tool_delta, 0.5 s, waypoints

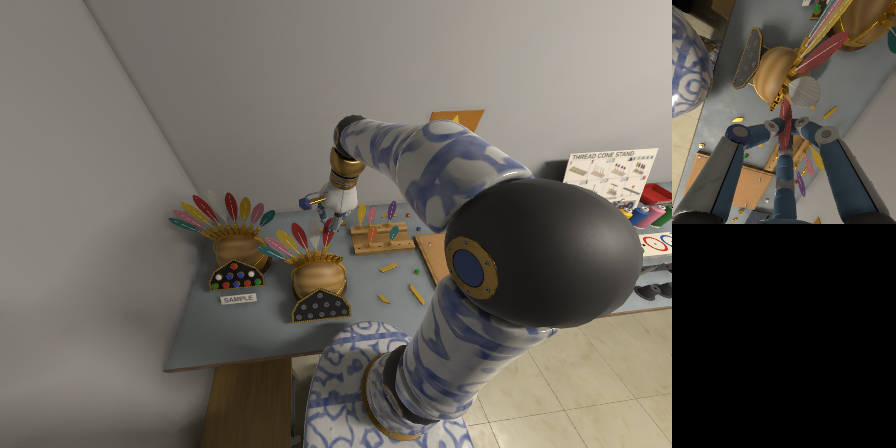R -12 445 394, -18 98 1, -6 -2 100, 0, tips 0 -6 146, 4 5 145, -5 5 145. Base. Camera 1610, 0 74 67, 100 0 0

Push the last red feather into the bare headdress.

R500499516500500500562t500540463i459475443m540474444 B500500500
